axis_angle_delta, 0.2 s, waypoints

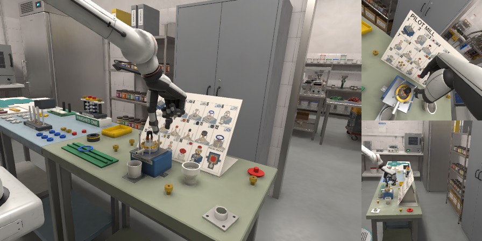R 560 -171 165, 0 0 -100, 100 1 0, 25, tips 22 34 177, 22 99 178, 9 62 106, -14 57 94, -30 55 85. Base. Camera 3 -631 371, 80 55 -25, 57 -82 5

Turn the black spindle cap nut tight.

position: -0.6 0.8 -1.5; rotation: 0.15 -0.97 -0.17 0.6; gripper: 2.4; thumb: 0.0 0.0 0.0; index: -0.1 0.1 0.0; middle: 0.0 0.0 0.0; ring: 0.0 0.1 -0.2; little: 0.0 0.0 -0.1
base: 0.0 0.0 0.0
